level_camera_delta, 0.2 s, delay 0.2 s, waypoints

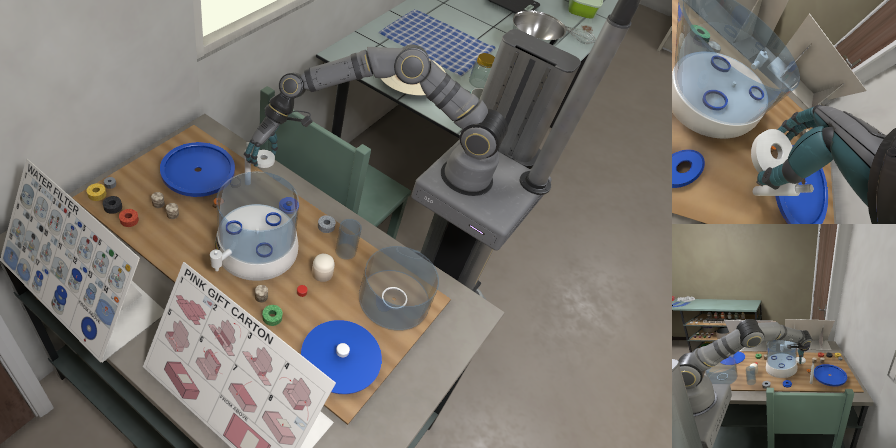R -73 1138 1218, 2 100 -1, -75 1 -66, 54, tips 12 2 105, 21 68 106, 5 69 105. Base. Camera 1317, 9 75 66, 99 -11 0

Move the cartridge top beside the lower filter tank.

R501605500499500500486t501510500i499493499m501497499 B501500500
